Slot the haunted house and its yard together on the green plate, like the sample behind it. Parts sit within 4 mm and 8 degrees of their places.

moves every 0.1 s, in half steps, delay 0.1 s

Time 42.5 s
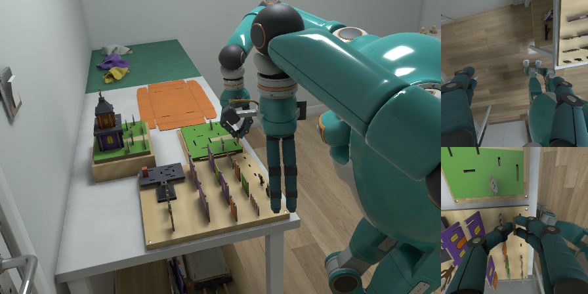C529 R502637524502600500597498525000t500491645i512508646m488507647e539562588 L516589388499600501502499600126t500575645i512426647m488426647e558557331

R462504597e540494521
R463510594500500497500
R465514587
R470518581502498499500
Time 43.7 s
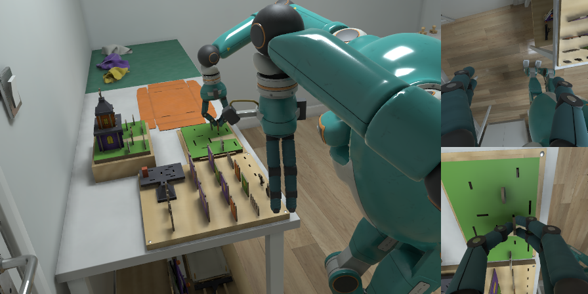C529 R487647564505600501596495526000t500491645i512508646m488507647e549565595 L516589388499600501502499600126t500575645i512426647m488426647e557557331

hold
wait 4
R500502500
R500504500
R500508500500498500500
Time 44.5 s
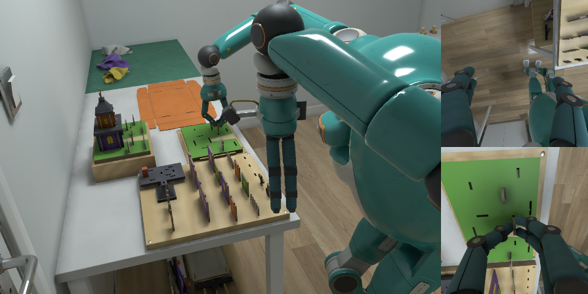C529 R487647564505600501596495526000t500491645i512508646m488507647e549565595 L516589388499600501502499600126t500575645i512426647m488426647e557557331

R500508500
R500508500
hold
R500504500
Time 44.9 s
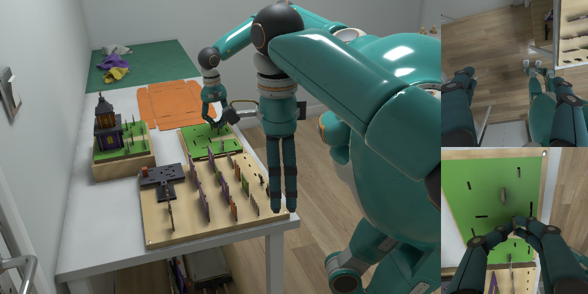C529 R487648564505600501596495527000t500491645i512508646m488507647e548566595 L516589388499600501502499600126t500575645i512426647m488426647e557557331

R500506500
R500508500
R500508500
R500506500
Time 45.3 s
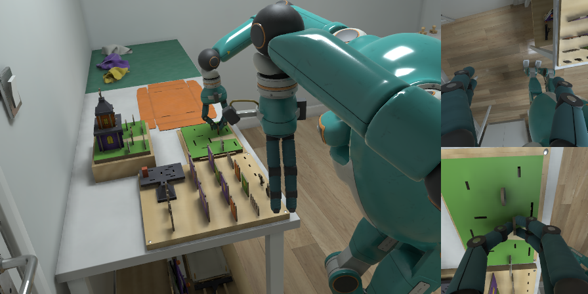C529 R487650564505600501596495527000t500491645i512508646m488507647e548566595 L516589388499600501502499600126t500575645i512426647m488426647e557557331

R500504500i500493497m500493498
hold
R500502500
hold
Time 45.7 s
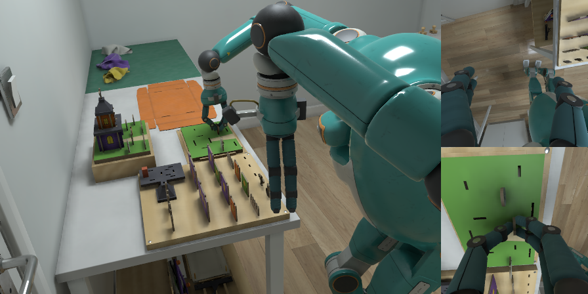C529 R487651564505600501596495527000t500491645i512508646m488507647e548566594 L516589388499600501502499600126t500575645i512426647m488426647e557557331

R500500500
hold
hold
R500506500
R500510500
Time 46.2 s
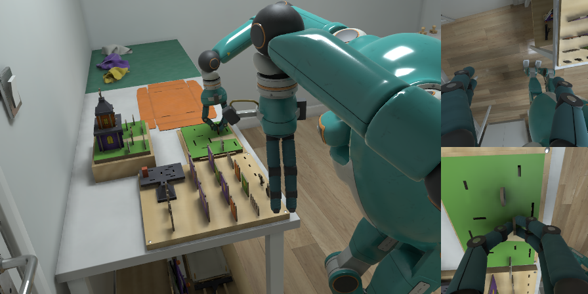C529 R487651564505600501596495527000t500491645i512508646m488507647e548566594 L516589388499600501502499600126t500575645i512426647m488426647e557557331

R500512500
R500510500t500506498i500495498m500495498
Rt500502499i500498499m500498499
Rt500499500i500501500m500501500
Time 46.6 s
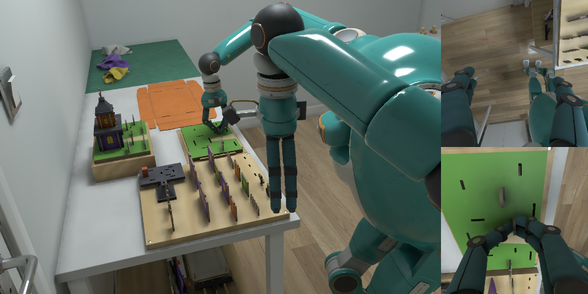C529 R487653564505600501596495527000t500491645i512508646m488507647e547567594 L516589388499600501502499600126t500575645i512426647m488426647e557557331

Rt500498500i500502500m500502500
Rt500497500i500503500m500503500
Rt500496500i500505500m500504500
Rt500495500m500506500
Rt500497500
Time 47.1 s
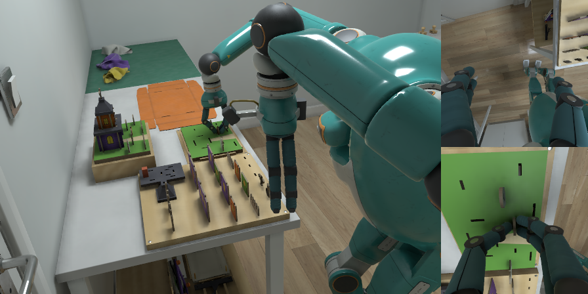C529 R487653564505600501596495527008t500487645i512512647m488511647e547567594 L516589388499600501502499600126t500575645i512426647m488426647e557557331

Rm500503499
Ri500501500
hold
hold
R500488500
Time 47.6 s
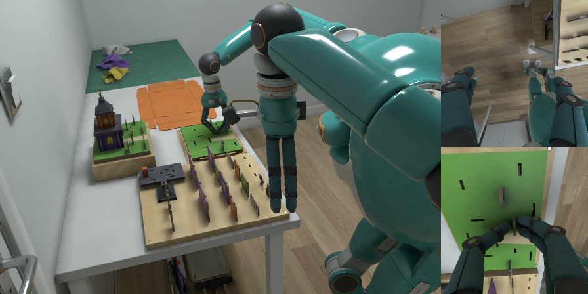C529 R487653564505600501596495527013t500485645i512514647m488515646e547567594 L516589388499600501502499600126t500575645i512426647m488426647e557557331

R500474500
R500460497498498501500
R502452490
R509452470e506480498
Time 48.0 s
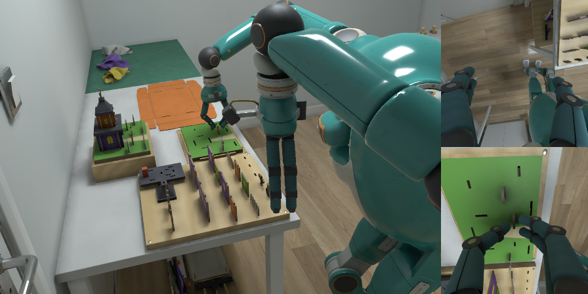C529 R487647563504600501596496528013t500485645i512515647m488515646e549566595 L516589388499600501502499600126t500575645i512426647m488426647e557557331

R519458447e498480494
R527464425500502500500e490484490
R533474410
R533478404
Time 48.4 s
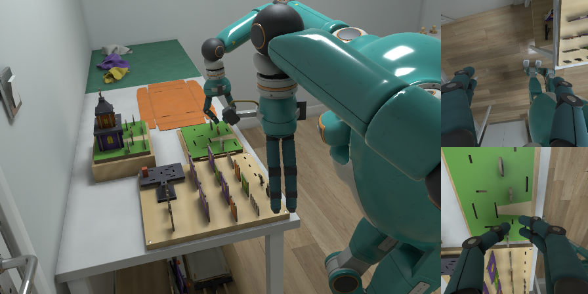C529 R492638551504600501596496527013t500485645i512515647m488515646e549562594 L516589388499600501502499600126t500575645i512426647m488426647e558557331

R535482403498500501500
R536486402
R535490400
R535492400500502500500e444494463
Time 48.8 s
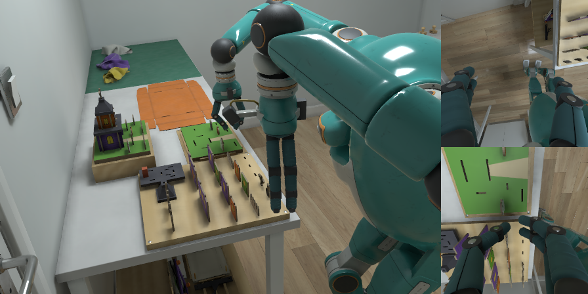C529 R499635530502600501596497527013t500485645i512515647m488515646e542561590 L516589388499600501502499600126t500575645i512426647m488426647e557557331

R535494400e441492455
R535496400498500501500e439494446
R535498400498500501500
R535502400
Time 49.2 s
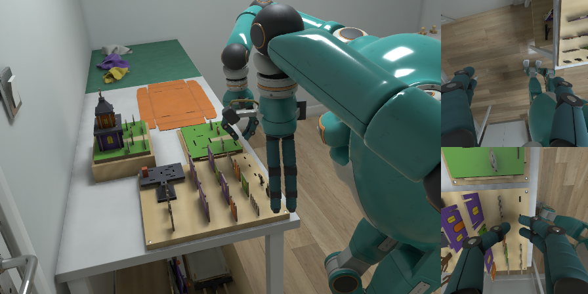C529 R506633509501600501596499526013t500485645i512515647m488515646e530560580 L516589388499600501502499600126t500575645i512426647m488426647e557558331

R536506402
R536506402498502501500
R535510403e445504406
R533514407e452502405
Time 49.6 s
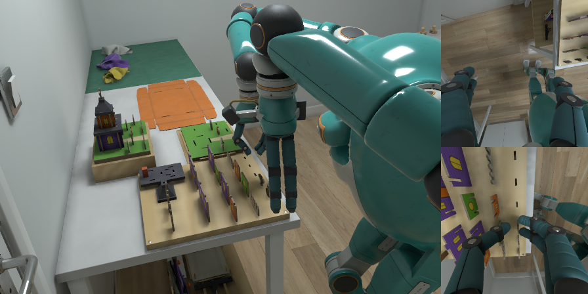C529 R514635487500600501597500525013t500485645i512515647m488515646e515561563 L516589388499600501502499600126t500575645i512426647m488426647e557557331

R531518414
R526524433
R517526451498500501500
R510524471
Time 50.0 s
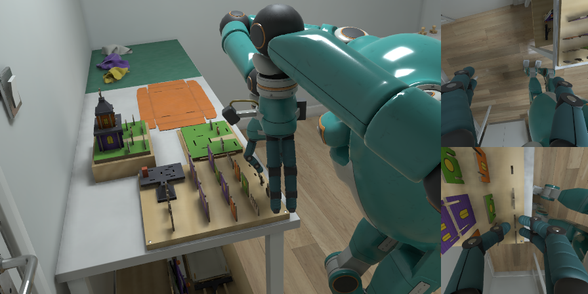C529 R520639471500600501597500525013t500485645i512515647m488515646e506563544 L516589388499600501502499600126t500575645i512426647m488426647e557558331

R504518486
hold
hold
hold
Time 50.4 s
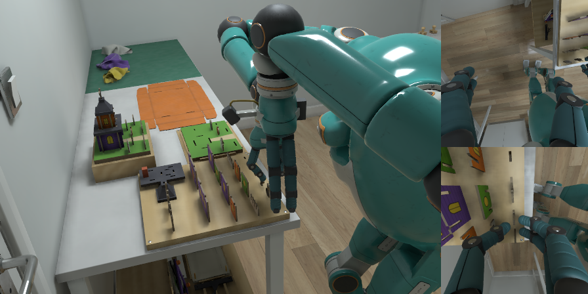C529 R521642468500600500597500525013t500485645i512515647m488515646e505565539 L516589388499600501502499600126t500575645i512426647m488426647e557558331

hold
R500502500
hold
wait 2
R498512501
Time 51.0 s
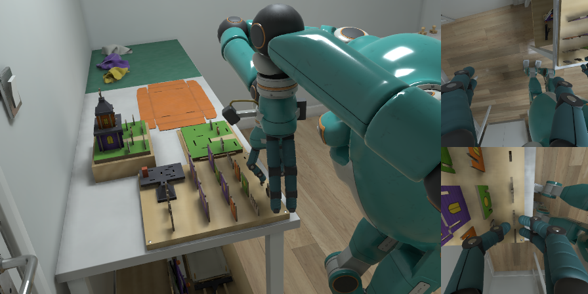C529 R521642468500600500597500525013t500485645i512515647m488515646e505566539 L516589388499600501502499600126t500575645i512426647m488426647e557558331

R497528503501502502500
R498542501
R500546500
R500538500
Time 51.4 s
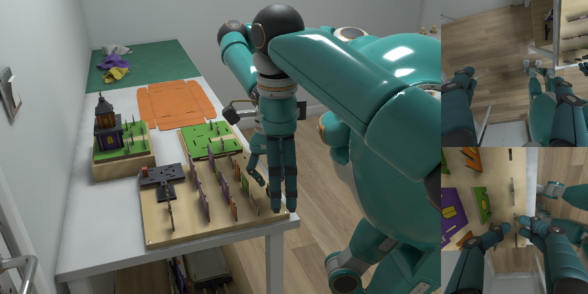C529 R521647468499600501597501524013t500485645i512515647m488515646e504569539 L516589388499600501502499600126t500575645i512426647m488426647e557558331

R498524501
hold
R500504500
hold
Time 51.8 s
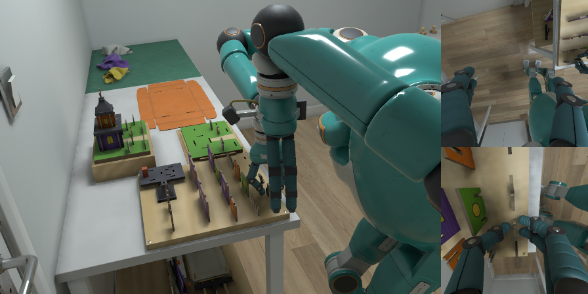C529 R521653468499600501597501525013t500485645i512515647m488515646e504573538 L516589388499600501502499600126t500575645i512426647m488426647e557558331

Rt500505500i500495500m500496500
hold
Rt500505500i500495500m500496500
Rt500505500i500495500m500496500
Rt500505500i500495500m500496500
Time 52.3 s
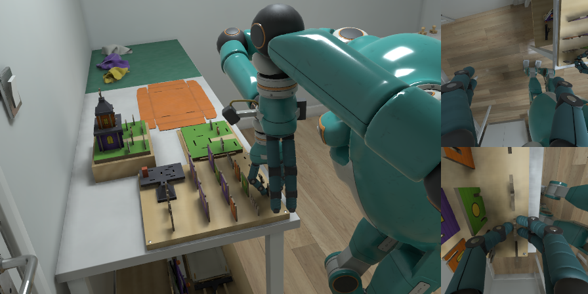C529 R521653468499600501597501525005t500489645i512510647m488512646e504573538 L516589388499600501502499600126t500575645i512426647m488426647e557558331

Rt500503500i500495500m500495500
Rt500502499i500498499m500499499
Rt500505497i500496497m500497498
R500500500t500509495i500494496m500495497
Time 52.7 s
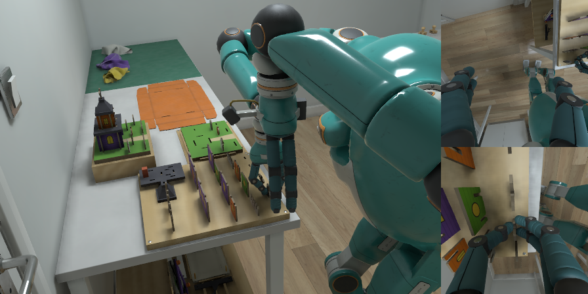C529 R521653468499600501597501525001t500491646i512508648m488510647e504573538 L516589388499600501502499600126t500575645i512426647m488426647e557558331

Ri500493497
Rm500494497
Rm500494498
hold
